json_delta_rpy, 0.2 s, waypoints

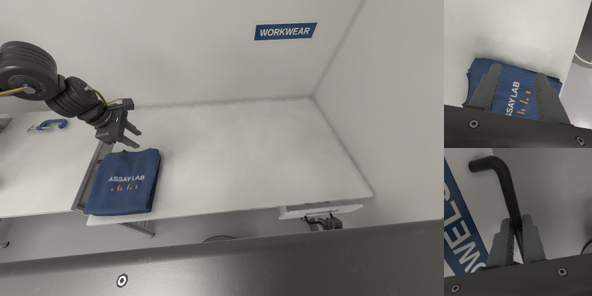R 246 -539 652, 57 1 -82, -82 -1 -57, 12. L 493 261 1132, 14 -26 -96, -99 -1 -14, 41. Base. Head -5 55. Camera 122 -6 1574, 57 -5 -82, -9 -100 0

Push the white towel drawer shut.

{"right": {"position": {"x": 16.1, "y": 0.6, "z": 0.8}, "rotation": {"roll": 0.2, "pitch": -0.3, "yaw": -0.4}, "grip": 0.00}, "left": {"position": {"x": 0.1, "y": 0.0, "z": -0.1}}, "base": {"forward": -0.1, "left": 0.0, "turn_left": 0.0}, "head": {"pan": 0.2, "tilt": -0.1}}
